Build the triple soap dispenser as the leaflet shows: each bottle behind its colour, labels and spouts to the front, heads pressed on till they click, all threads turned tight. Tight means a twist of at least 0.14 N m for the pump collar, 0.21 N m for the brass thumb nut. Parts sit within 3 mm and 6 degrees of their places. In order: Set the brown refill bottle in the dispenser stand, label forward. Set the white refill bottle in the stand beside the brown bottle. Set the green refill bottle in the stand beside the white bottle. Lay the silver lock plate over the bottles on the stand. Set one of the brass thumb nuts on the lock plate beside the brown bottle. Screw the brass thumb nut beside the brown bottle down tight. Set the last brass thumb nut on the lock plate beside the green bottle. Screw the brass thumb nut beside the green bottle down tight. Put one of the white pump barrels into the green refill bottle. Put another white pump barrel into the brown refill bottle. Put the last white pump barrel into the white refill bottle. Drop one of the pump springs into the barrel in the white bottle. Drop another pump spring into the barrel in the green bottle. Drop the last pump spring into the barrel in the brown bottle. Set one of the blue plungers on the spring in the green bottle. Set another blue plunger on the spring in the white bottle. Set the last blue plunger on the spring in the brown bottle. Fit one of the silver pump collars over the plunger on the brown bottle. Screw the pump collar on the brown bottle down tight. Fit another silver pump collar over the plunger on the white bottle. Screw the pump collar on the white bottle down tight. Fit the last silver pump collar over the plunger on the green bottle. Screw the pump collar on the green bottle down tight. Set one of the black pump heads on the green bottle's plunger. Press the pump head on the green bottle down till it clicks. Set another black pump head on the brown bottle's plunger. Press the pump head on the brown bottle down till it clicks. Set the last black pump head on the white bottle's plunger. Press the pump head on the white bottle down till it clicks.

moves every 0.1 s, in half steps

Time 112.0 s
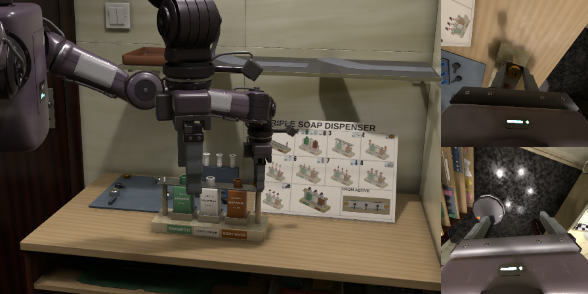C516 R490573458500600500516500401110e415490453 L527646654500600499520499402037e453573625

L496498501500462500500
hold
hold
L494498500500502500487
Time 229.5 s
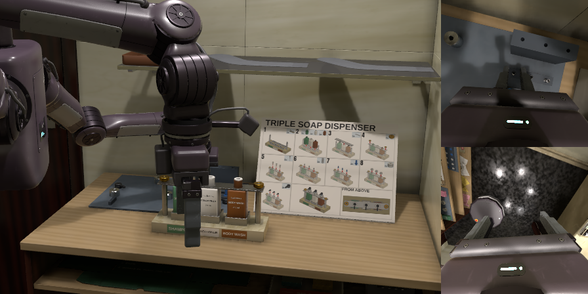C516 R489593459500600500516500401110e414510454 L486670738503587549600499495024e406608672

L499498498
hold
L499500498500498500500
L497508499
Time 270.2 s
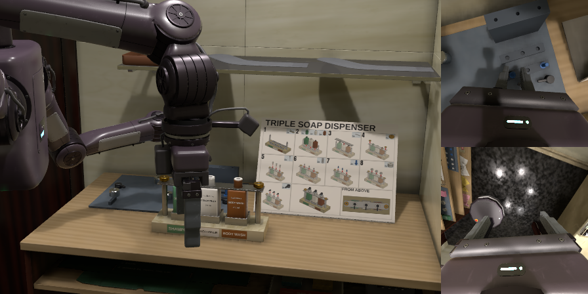C516 R489593459500600500516500401110e414510454 L485668726526587542585500447025e393621663

L496534501e497502499
L496530501e499502496
L497518499
hold
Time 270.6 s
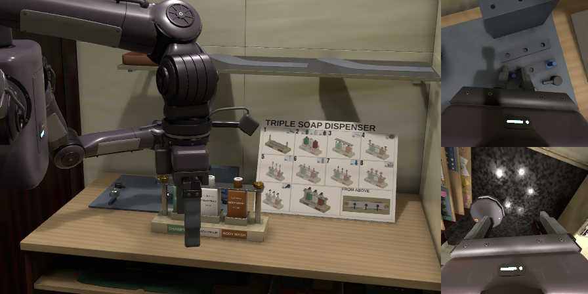C516 R490593459500600500516500401110e414510454 L485674727526587541584500446025e392622663

hold
L497498499499500498484
hold
L497498499500500500500
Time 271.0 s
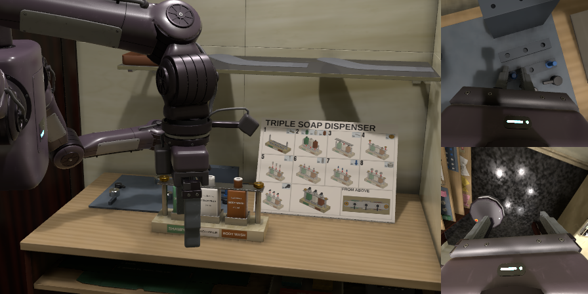C516 R489593459500600500516500401110e414510454 L485674727527587541584499447025e392622663

hold
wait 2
L498498501
hold
hold
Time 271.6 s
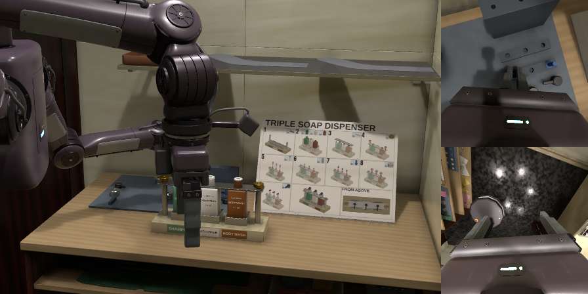C516 R489593459500600500516500401110e414510454 L485674727527587541584500447009e392622663

hold
L499480498
L499462496
L499454485500502500500
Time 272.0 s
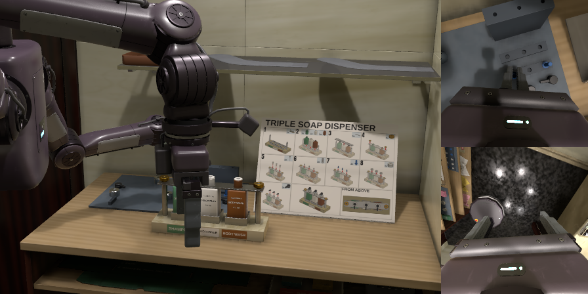C516 R489593459500600500516500401110e414510454 L485669726527587541584500446009e392622662

L501450468500504500500
L503448444500506500500
L504446424500508500500
L507448414500508500500
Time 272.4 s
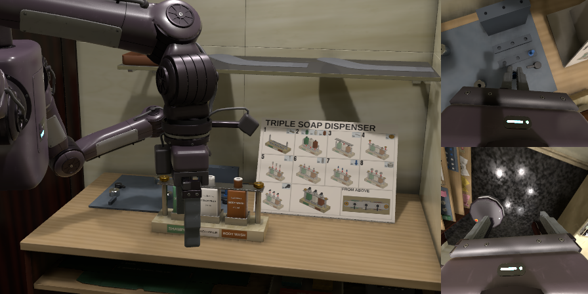C516 R489593459500600500516500401110e414510454 L486658712529587540581500442009e393626657

L507450410500510500500
L509454407498510501500
L508454405498510501500
L508456405500510500500
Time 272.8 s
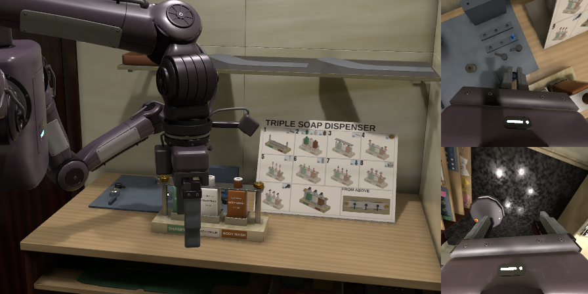C516 R490593459500600500516500401110e414510454 L488647692532587538577499436009e398631643

L506456406500510500500e521514435
L506454406500512500500e522510437
L507456408500512500500e522506445
L507460414498510501500e521502452
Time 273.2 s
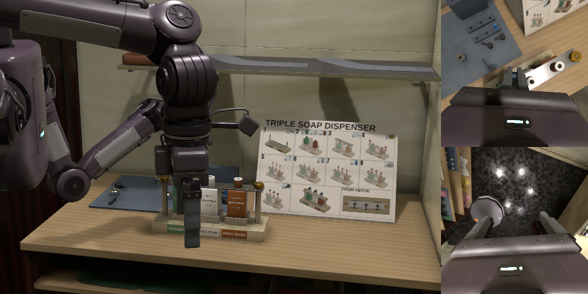C516 R489593459500600500516500401110e414510454 L490638671535587535571500430009e402634629

L505464421498508501500e519500459
L505470438500506500500e515498471
L502478459500504500500
L499488479
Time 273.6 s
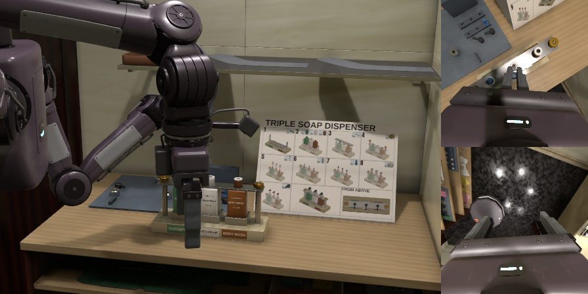C516 R490593459500600500516500401110e414510454 L491632658536587534568500427009e405634621

L499496496500502500500
hold
hold
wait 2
L496500501
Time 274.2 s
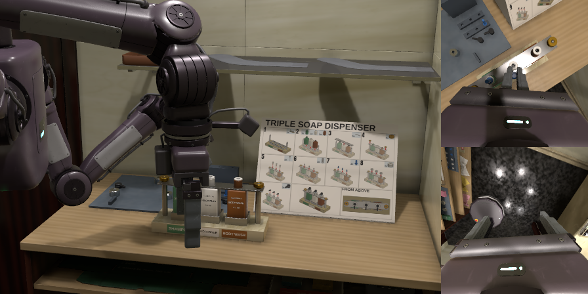C516 R490593459500600500516500401110e414510454 L491632658537587533568500426009e405634621

L497500503
hold
hold
hold
L510508516
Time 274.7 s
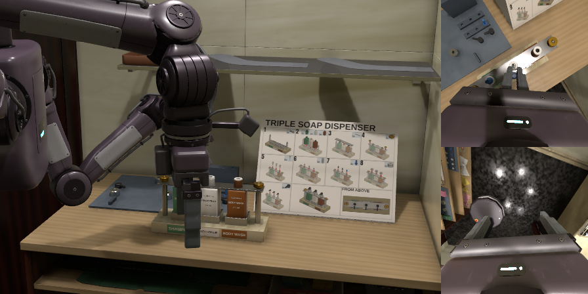C516 R489593459500600500516500401110e414510454 L492632659537587533568500426009e405634621

L521516528
L520518527
L513518517
L503518508
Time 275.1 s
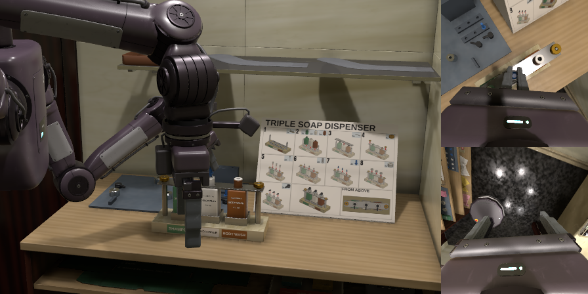C516 R490593459500600500516500401110e414510454 L496636664536587533568500426009e406633627

L498518501
L496514499
hold
hold
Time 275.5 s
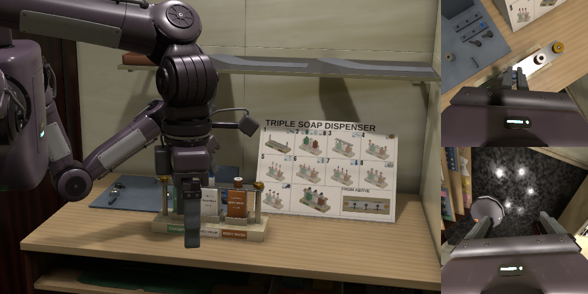C516 R489593459500600500516500401110e414510454 L496638663537587533568500426009e404633628

hold
L498498501500500500516
hold
hold
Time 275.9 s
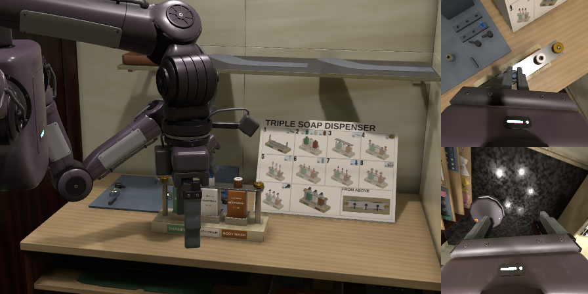C516 R490593459500600500516500401110e414510454 L496638663536587533568500426009e404633628

hold
hold
hold
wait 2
L497482503
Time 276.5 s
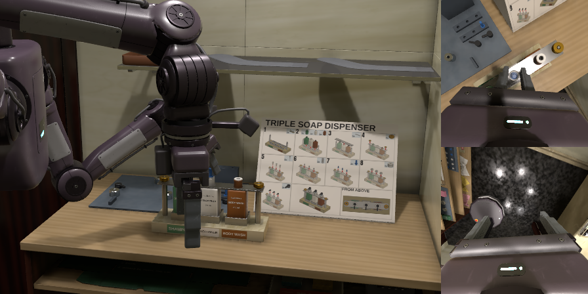C516 R490593459500600500516500401110e414510454 L496638663536587533568500426025e404633628

L497466503
L501466508498498501500
L502476523498494501500
L505498543500490500500
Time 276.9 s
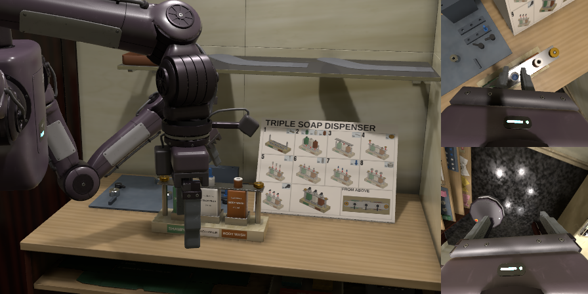C516 R490593458500600500516500401110e414510454 L496632666535587533569500428025e410632626

L509516560500484500500
L510534575498480501500
L513546582498480501500
L514552584500480500500
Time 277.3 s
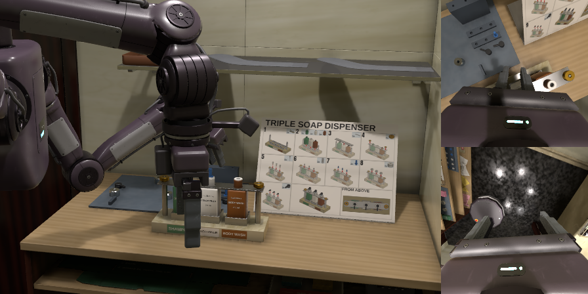C516 R489593459500600500516500401110e414510454 L499639681530588537578500438025e410629639

L513552582500478500500
L511554583499478498500
L513554582501480497500
L514554584502480499500
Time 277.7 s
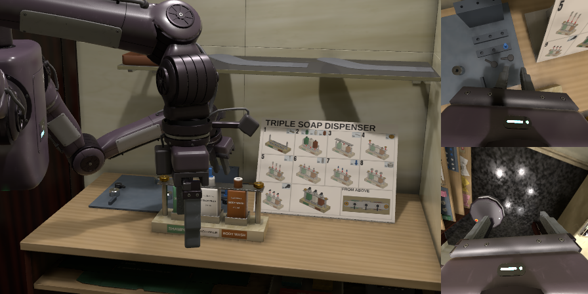C516 R489593459500600500516500401110e414510454 L503651700523588542588500452025e408622655

L513554582502480499500
L512552579501480497500
L511546571501482497500
L507534555501486497500
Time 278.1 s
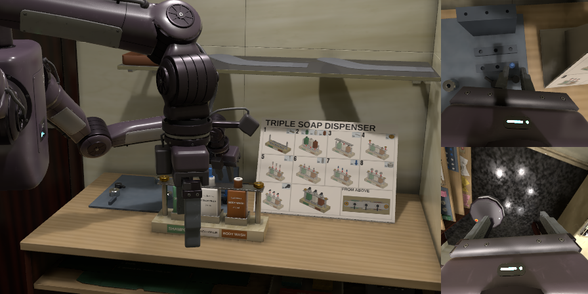C516 R490593459500600500516500401110e414510454 L506663718516588545594500466025e412613664

L505524537504490499500
L502512518
hold
hold
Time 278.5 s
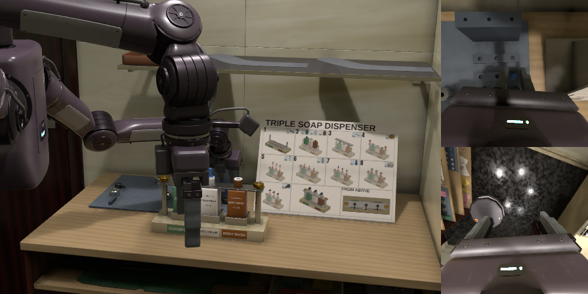C516 R490593459500600500516500401110e414510454 L507667723515587547596500470025e415610665

hold
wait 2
L499498496
hold
L497498497
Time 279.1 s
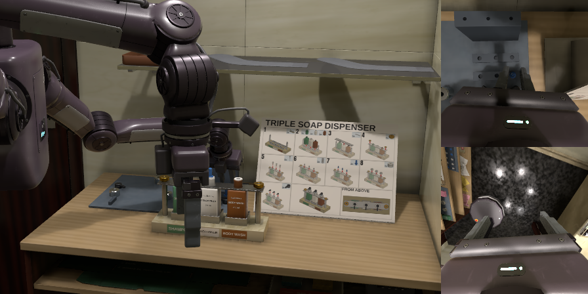C516 R490593459500600500516500401110e414510454 L507667723515587547595500470025e415610665

hold
hold
L498514501
L496530501
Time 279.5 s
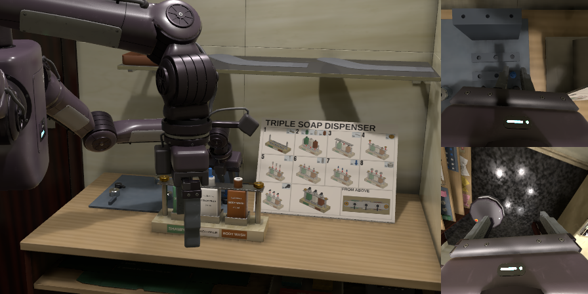C516 R489593459500600500516500401110e414510454 L507669723515587547595500470025e415610665

L496534501
L496528501
L497514499
L497502499
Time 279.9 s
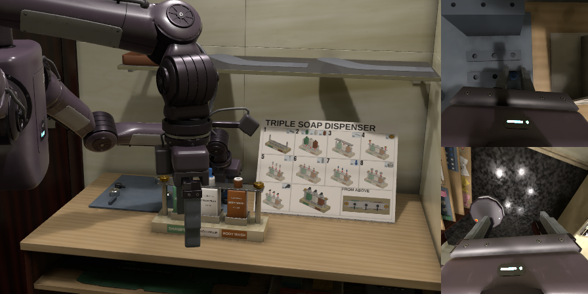C516 R490593459500600500516500401110e414510454 L506674723515587547595500470025e416610665

hold
L497498499499500498484
hold
L498498501500500500500
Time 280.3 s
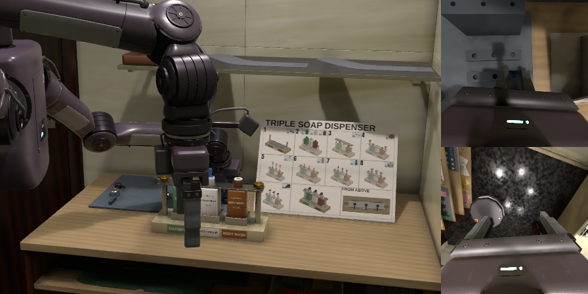C516 R489593459500600500516500401110e414510454 L506674723515587547595499470024e415611665

hold
L497498499
hold
L497498499500500500497
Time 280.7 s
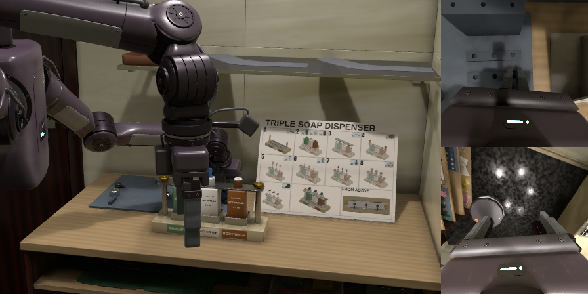C516 R489593459500600500516500401110e414510454 L506674723515587547595500470009e416610665

hold
hold
L497480499
L497462497
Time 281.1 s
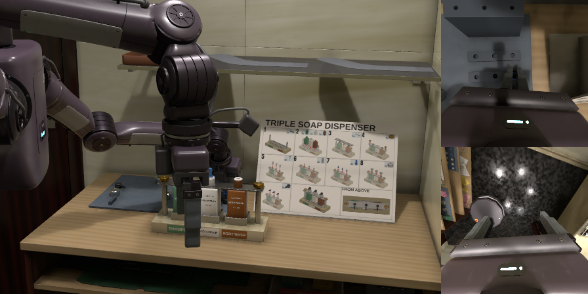C516 R490593459500600500516500401110e414510454 L507671723515587547595500470008e415610665

L498450484e496508495
L498446467
L503444444
L505444426
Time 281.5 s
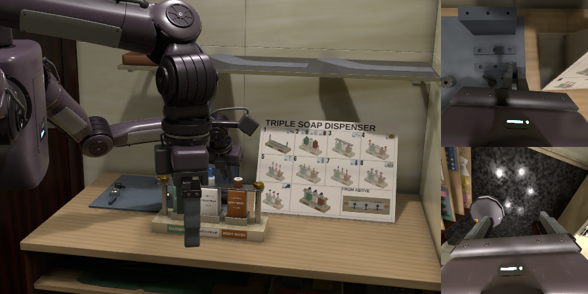C516 R489593459500600500516500401110e414510454 L507660713515587547595499470008e413614663

L504446413
L503448409
L505450409
L505454409
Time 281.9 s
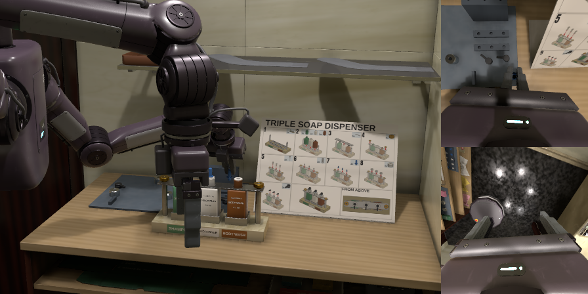C516 R489593459500600500516500401110e414510454 L509648693515587547595499470008e414619656

L505454409
L507452408
L507454408
L505456409
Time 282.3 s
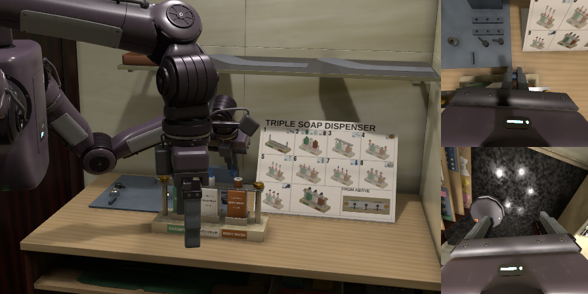C516 R490593459500600500516500401110e414510454 L510638672515587547595500470008e418621648

L504462411
L506468417
L504478435
L503488456
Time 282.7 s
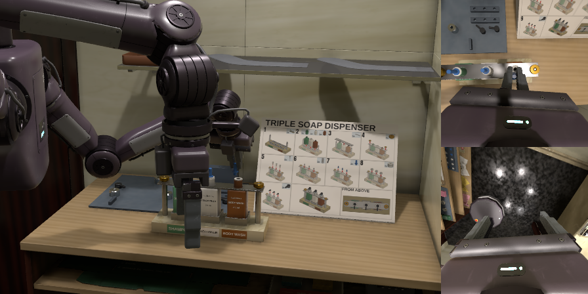C516 R490593459500600500516500401110e414510454 L512632656515587548595500470008e423621641

L501496478
hold
hold
hold
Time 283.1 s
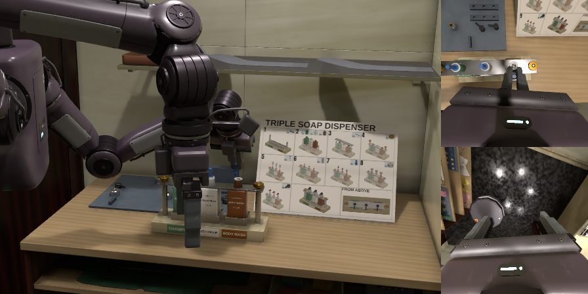C516 R490593459500600500516500401110e414510454 L512632654515587547595500470008e424621640

hold
hold
L497498503
hold
L497500503
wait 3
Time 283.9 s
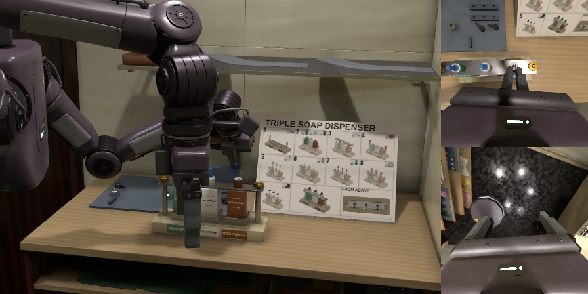C516 R490593459500600500516500401110e414510454 L512632654515587547595500470008e424621640

L503508520
L507516536
L506518534
L504516522
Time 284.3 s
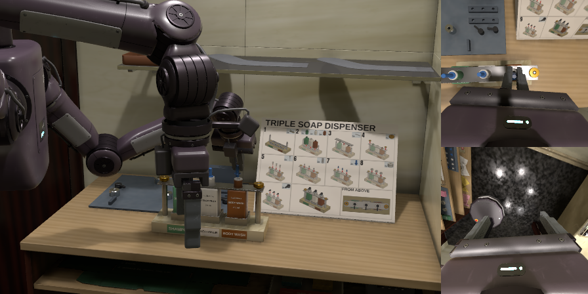C516 R490593459500600500516500401110e414510454 L514635660515587547595500470008e423620643

L502516510
L499516503500500500500
L496512499
hold
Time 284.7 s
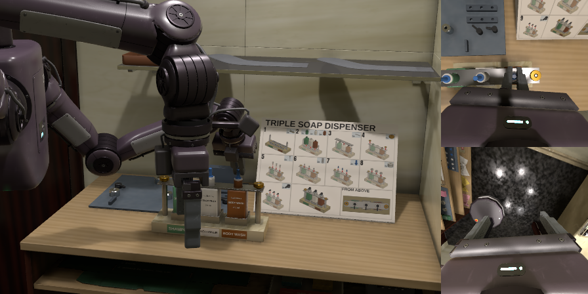C516 R490593459500600500516500401110e414510454 L514638661515587547595500470008e422620643

hold
hold
L499500503500500500516
hold
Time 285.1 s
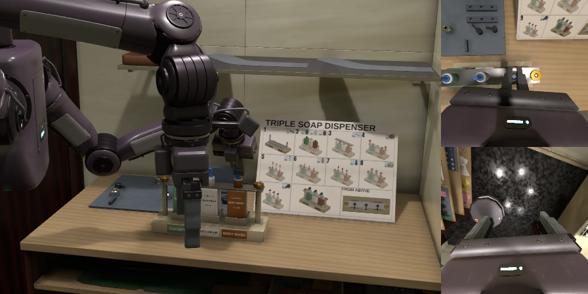C516 R489593459500600500516500401110e414510454 L514638661515587547595500470008e422620644

hold
hold
L496498501
hold
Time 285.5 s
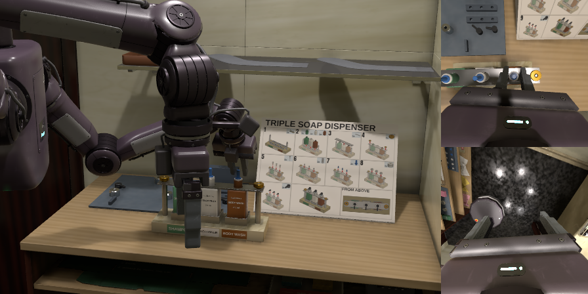C516 R490593459500600500516500401110e414510454 L514638661515587547595500470024e422620644

hold
hold
L498482501
L497464503
L490462512498498501500
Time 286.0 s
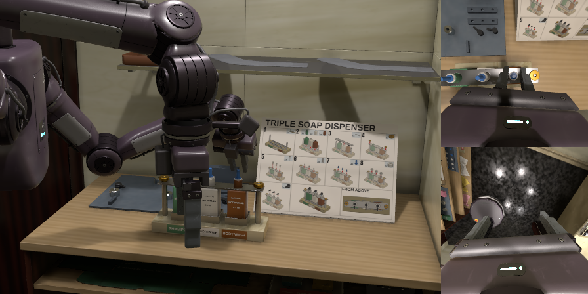C516 R490593459500600500516500401110e414510454 L514636661515587547595500470024e423620643

L480474527497494499500
L466492547496490499500
L454508566494486500505
L446522579493484498500
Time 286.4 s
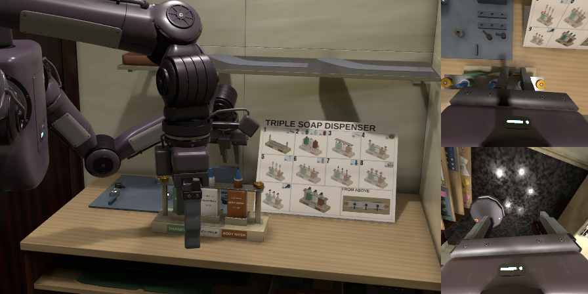C516 R490593459500600500516500401110e414510454 L509632668512588546597499476024e420622644

L443530583495482498509
L441534583495480498500
L441534583494480500505
L441536583494482500500
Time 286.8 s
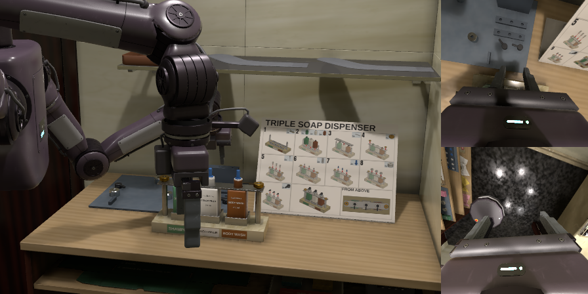C516 R489593459500600500516500401110e414510454 L495640689506591542600497492038e411625647

L443536583496482499504
L443536583496480499500
L441534583496480499504
L441534583496482499500
